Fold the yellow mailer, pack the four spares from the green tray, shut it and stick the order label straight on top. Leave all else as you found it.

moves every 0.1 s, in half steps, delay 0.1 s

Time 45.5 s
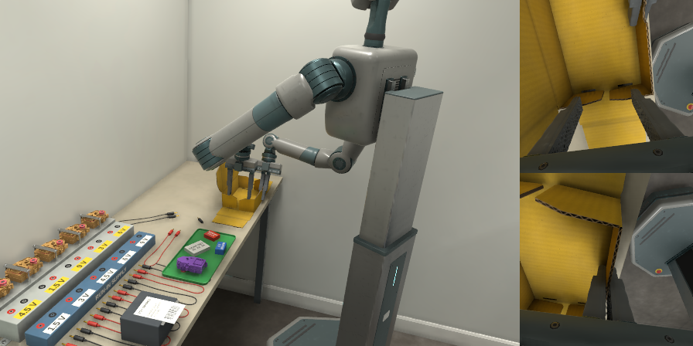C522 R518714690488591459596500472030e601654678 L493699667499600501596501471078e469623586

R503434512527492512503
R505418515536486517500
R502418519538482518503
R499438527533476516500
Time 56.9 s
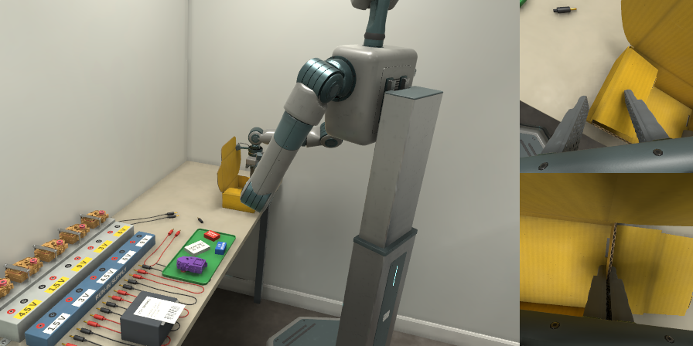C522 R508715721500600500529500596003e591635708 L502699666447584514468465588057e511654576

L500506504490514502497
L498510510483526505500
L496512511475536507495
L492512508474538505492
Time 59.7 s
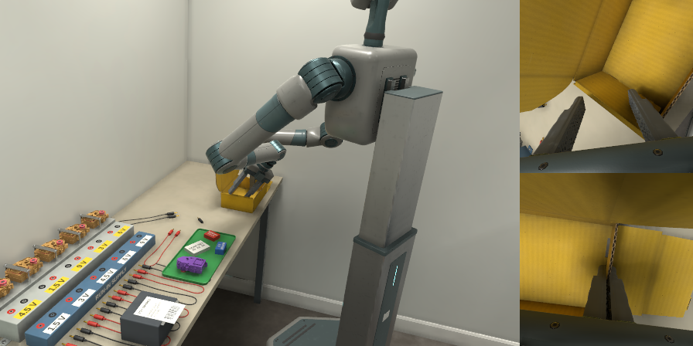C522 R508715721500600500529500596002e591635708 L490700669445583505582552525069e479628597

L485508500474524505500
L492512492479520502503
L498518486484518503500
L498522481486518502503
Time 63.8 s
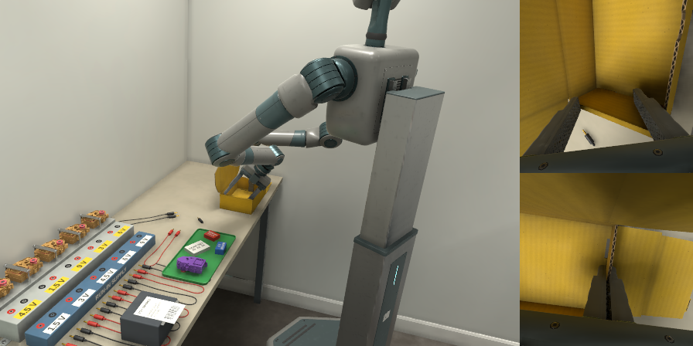C522 R507715718499600500528500596003e589635706 L488705668442581504581558490084e477625601

hold
hold
L501516487501492493504e499502492
L500498491506484493500e497500493
L502482499512474493500e498500496
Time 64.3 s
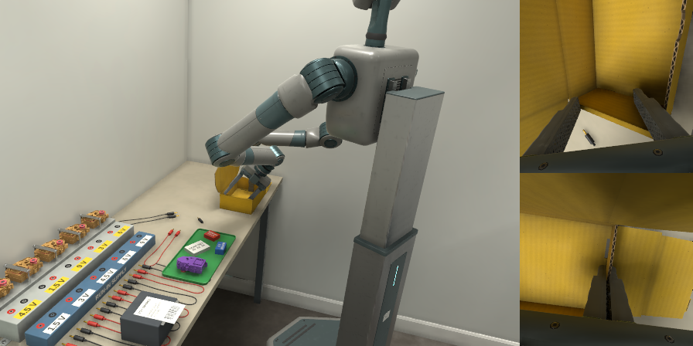C522 R507715718499600500528500596003e590635706 L487705668442581505581558491086e477625600

L505470511517470495496
R506530498 L507472512518466492500
L504484505520464485495
L499500494520464480500
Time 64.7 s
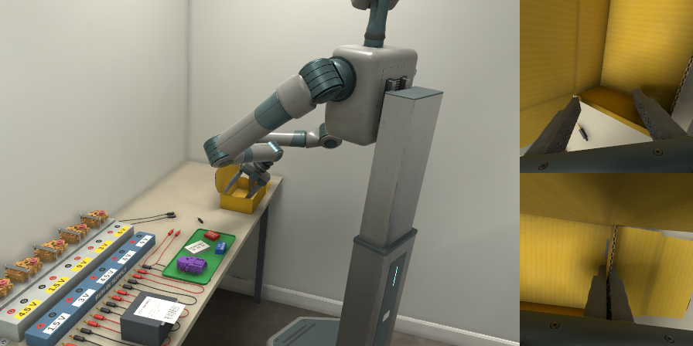C522 R507715718500600500528500596003e590636706 L488701668445584503583554511078e477626599

L495504489521464478494
L495506489521464478500
L497506488519464479495
L500506489519462479500
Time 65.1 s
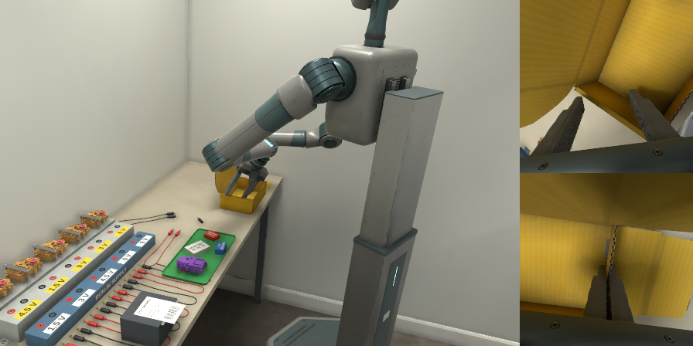C522 R507715718500600500528500596003e590636706 L488701667456590503585540535067e476628591

L502508490517462479494
L503510492515462478500e501510467
L503514492513462479495e503510471
L504514494512462477500
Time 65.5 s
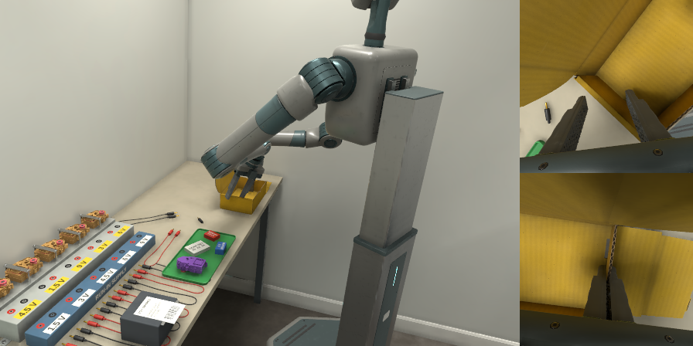C522 R507715718500600500528500596003e590635706 L488702665467594503578526557056e477630585

L506514493512460477494
L506514493510460478500
L507516495508460479493
L507516497506460480500
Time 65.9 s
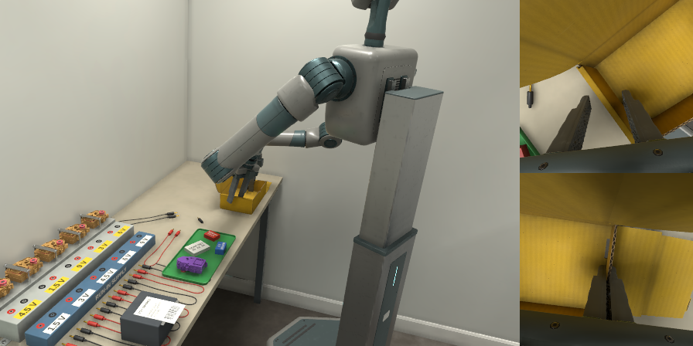C522 R507715718500600500528500596003e590635706 L489705663479598503565512575043e478633580

L508518499504458479493
L507518501502458480500
L508522503499458478486
L508532503498462481500
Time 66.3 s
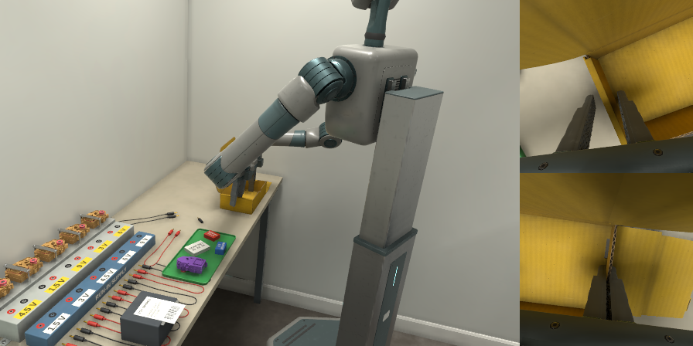C522 R507715718500600500528500596003e590635706 L490708663491600502546503589023e482636579

L505542502497466484500
L505536502498478490500
hold
hold
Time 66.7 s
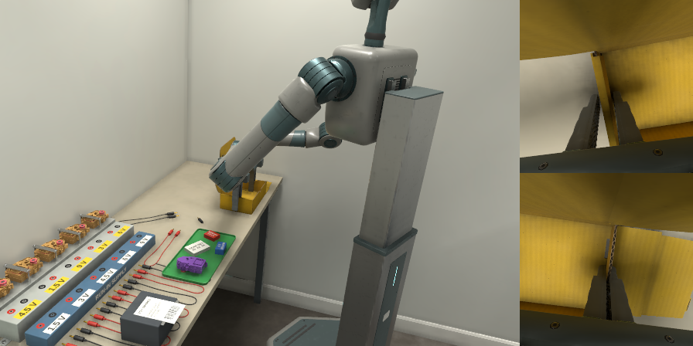C522 R507715718500600500528500596003e590635706 L491714663500600500529500596022e485638580

L500500500500500500478
hold
hold
hold
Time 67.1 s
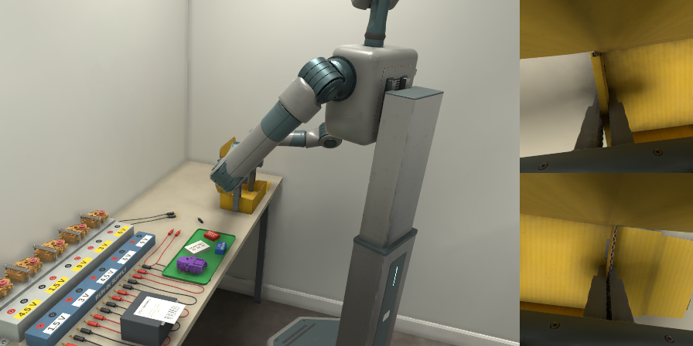C522 R507715718500600500528500596003e590635706 L491714664500600500528500596009e485638580

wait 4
R503508497500500500527
R502484495500498500500
R500450496
R501412502e509482531
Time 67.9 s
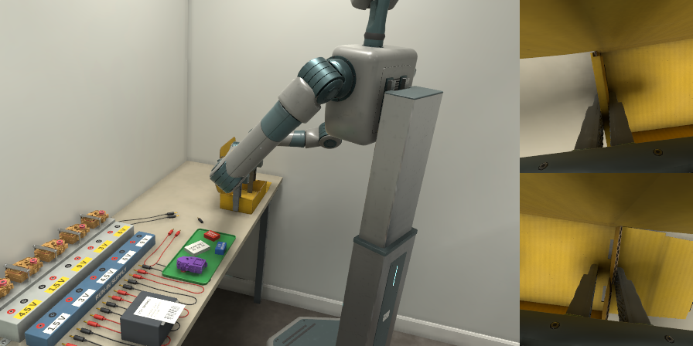C522 R507715717500600500528500596030e591636707 L491714664500600500528500596009e485639579

R501388497
R506392498 L502500495
R503424497 L497500482e489494490
L491500465
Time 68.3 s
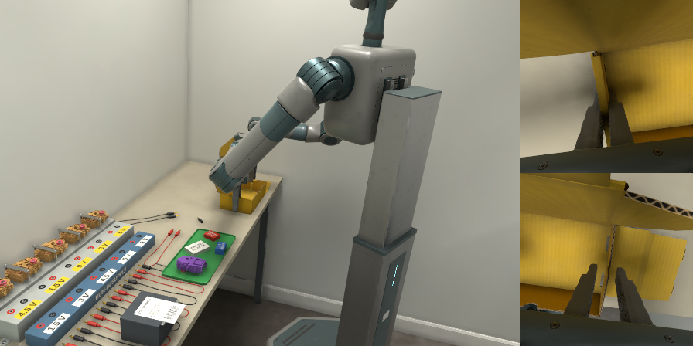C522 R507697718499600500527500596030e592632712 L491714663500600500528500596009e484638579

L483500442
R502500499499500498490 L480500428
R507506510 L478500418
R510514522500500500471 L476500414
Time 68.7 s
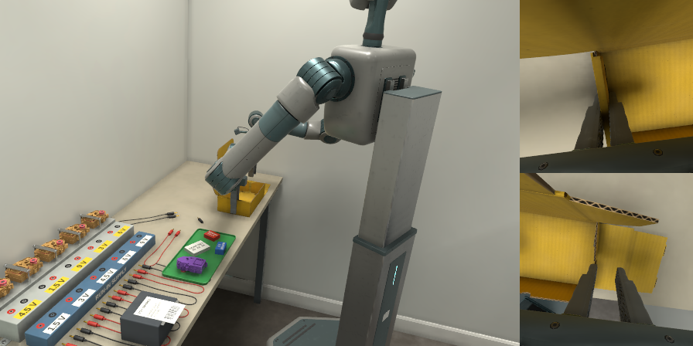C522 R506695718500600500528500596019e592632713 L488714654500600500529500596009e481637568

R512522534 L477500416
R513526536 L478500418
R513526536 L482500427
R512522534 L483500440
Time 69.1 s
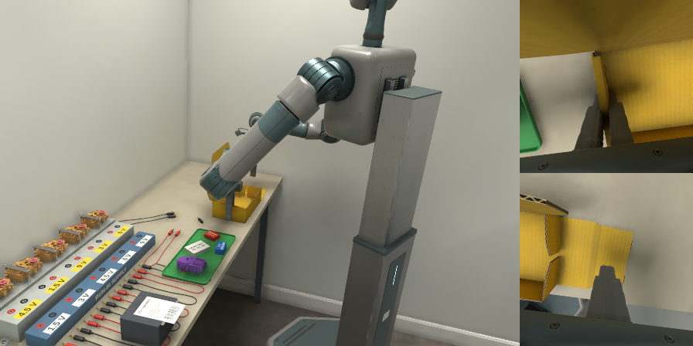C522 R508699723500600500528500596000e593632714 L484714640500600500528500596009e479634554

R509516525 L490500461
hold
R503502503
hold
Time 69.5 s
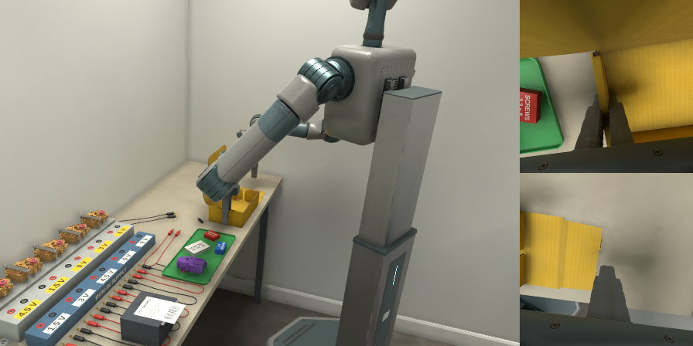C522 R509701727500600500528500596000e594631715 L482714634500600500529500596009e478633550

hold
R503530497500502500500 L502502499502500499500
R504560494 L502506499506500498500
R505574491500502500500 L502508499507500497500
R502564490 L502510499507500497500
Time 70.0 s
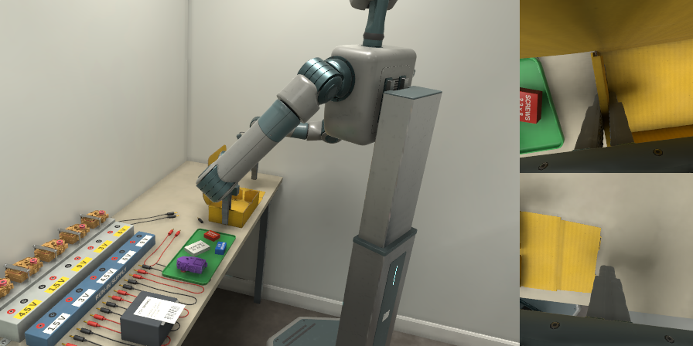C522 R510707726500600499528500596000e593633712 L482714634500600502528498596009e478633548

R496538486 L502512499506500498500
R495516483
R495494483 L502512499500500500500
R496482486 L502512499498500501500
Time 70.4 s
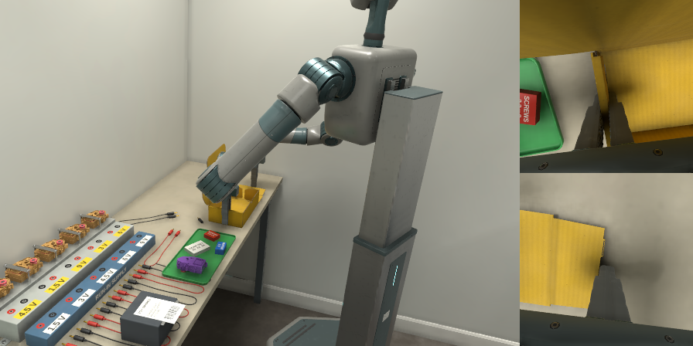C522 R509714724500600500529500596000e592634710 L482714634501600504528496596009e478632547

R495474483 L502512499496500500500
R495468478 L502512499496500500500
R493464473 L502512499496500500500
R491462469 L502512499496500500500
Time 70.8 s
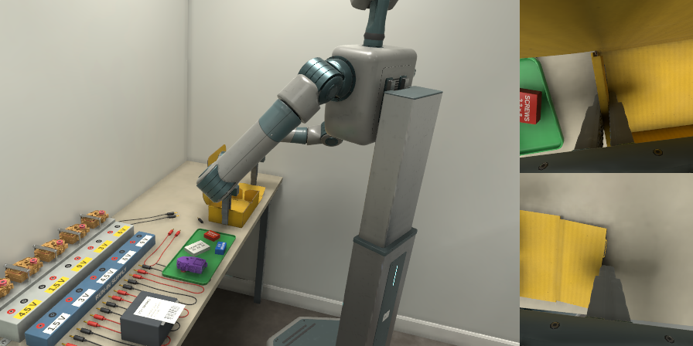C522 R509710723500600501529499596000e593634710 L482714634500600501528499596009e478633549

R489464464
R486470458
R484486453
R484506448
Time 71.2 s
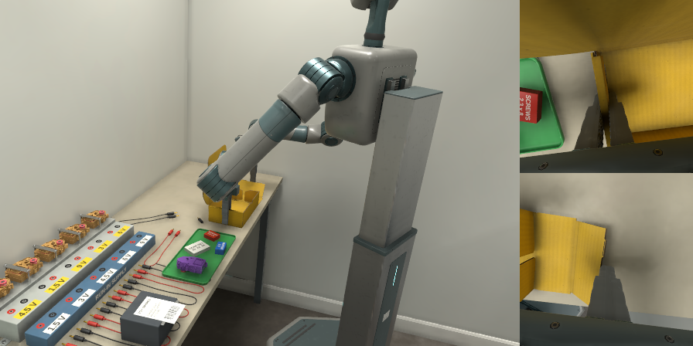C522 R507704718500600501529499596000e592634710 L482714634500600500528501596009e478633550

R482528444
R486538452
R491536465
R495526478501502502500
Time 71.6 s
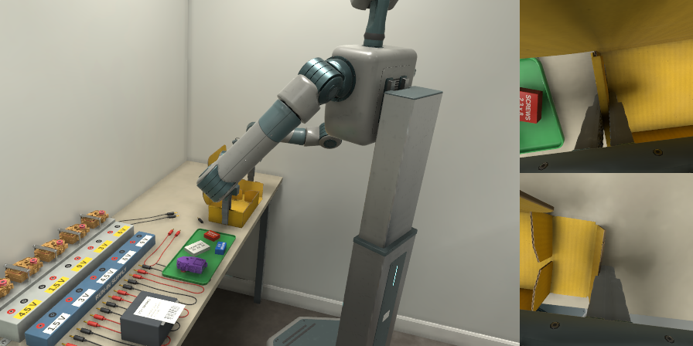C522 R505708710500600500529500596000e589637705 L482714634500600500528500596009e478633550

R501504487502512510500 L504512498500500500500
R503484488504524520500
R506470484503532527500
R504460479503536532500
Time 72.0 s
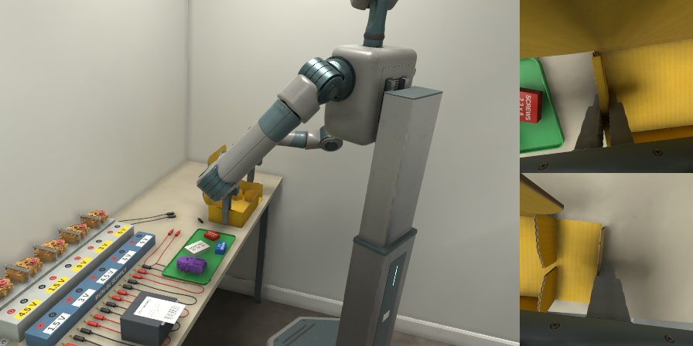C522 R505708708494600502536500593000e595640703 L482714634500600499529501596009e478633550

R504458474503536532500e567534484
R503462471501536532500
R500464465498536531500
R499468463496536532500
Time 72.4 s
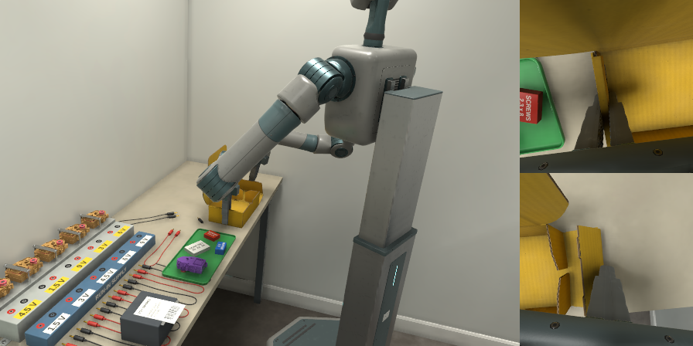C522 R505702704476597507555507584000e607646700 L482714634500600500529501596009e478633550

R500472459496536532500
R501478458495534533513
R502484455495532533500
R505490456492532532525
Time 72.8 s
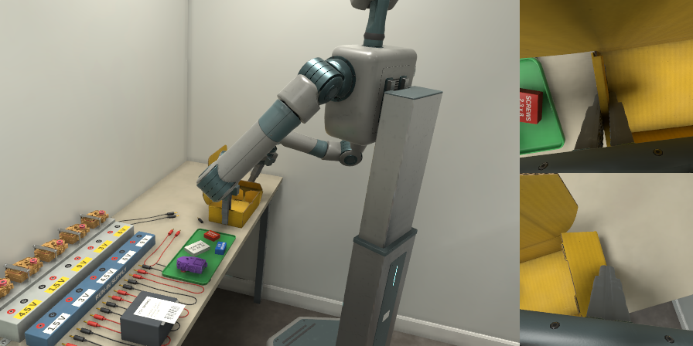C522 R505697698460591512568520570013e616653690 L482714634500600500529500596009e478633550

R503498451492526527500
R502504445494520520530
R504516439
R502520445
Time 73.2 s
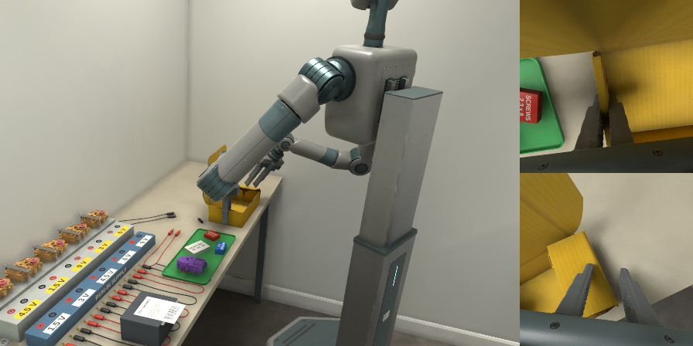C522 R505697689448584515573534559057e623657679 L482714634500600500529500596009e478633550

R505518461
R505512476500500500500
hold
hold
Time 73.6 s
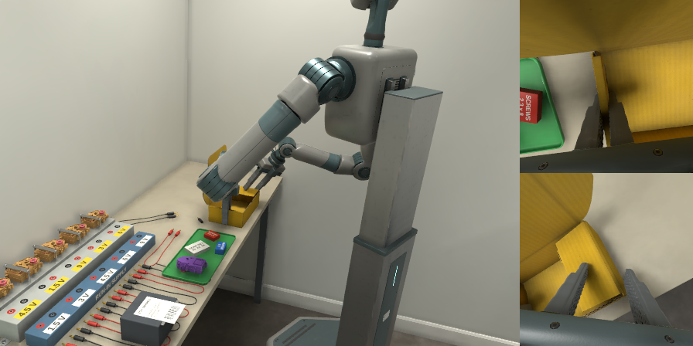C522 R505699683448584516574535558057e624658675 L482714634500600500529500596009e478633550

hold
R499506498509486496500
R497510497517474495494
R493512499523464492500
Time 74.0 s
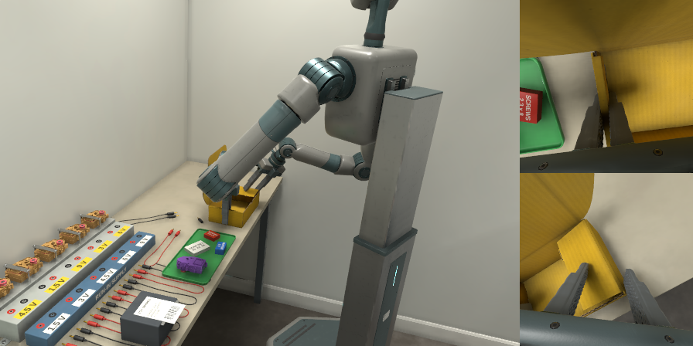C522 R505700683447584516572534561055e624658677 L482714634500600500529500596009e478633550

R491510500525462491495e486484552
R490510502525460491500
R487508501525460491495
R491508504525460491500
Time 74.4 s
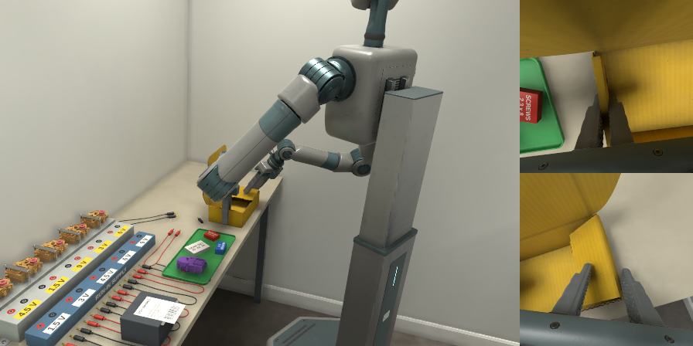C522 R503701683448584516557520579043e622655685 L482714633500600500528500596009e478633550

R490506502523460492496
R491506504523460492500
R491506504523462492500
R492504508525462491497
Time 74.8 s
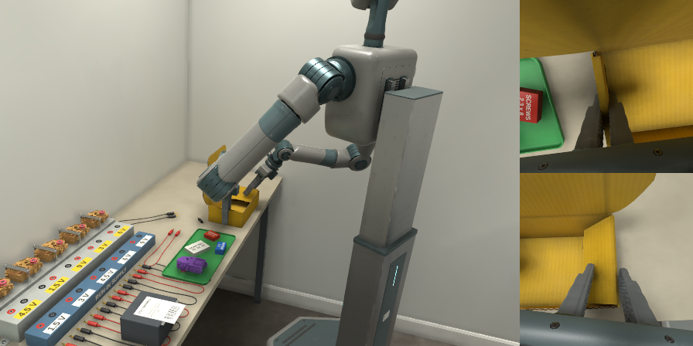C522 R501702683448584515537506593038e619652692 L482714633500600500528500596009e478633550

R493504509525462491500
R493500509525460493500 L504516498
R495500509525460493500 L504520498e500500504
R495498509525460491500 L504522498
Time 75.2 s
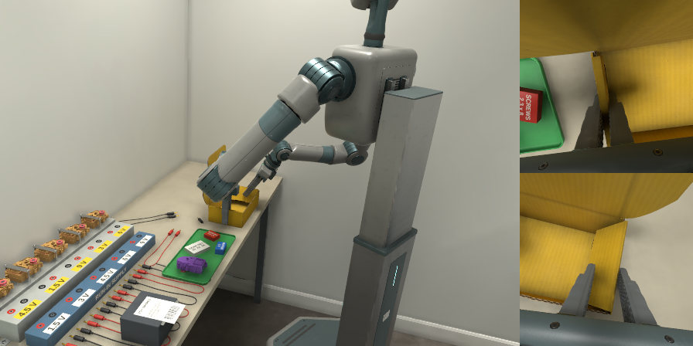C522 R500703684448584516515491598036e616649699 L482714634500600500528500596009e478633550

R492496508525462491506
R491494508525462491500
R492494508526464491504
R493494509528464490500
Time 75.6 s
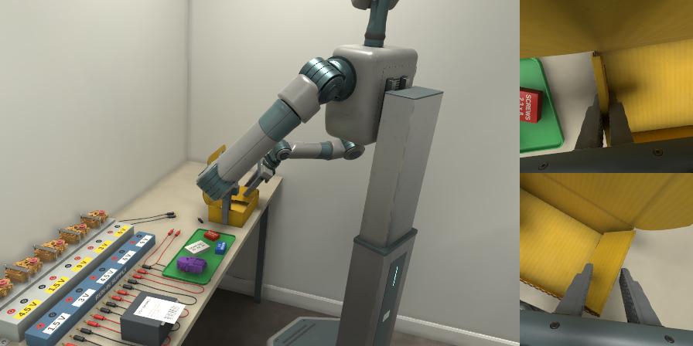C522 R499702685448584516491476597047e613645705 L482714634500600500528500596009e478632550

R493494509528464490504e469472535
R491492510528464490500 L504522498
R490492511528464490507
R489494509528464490500
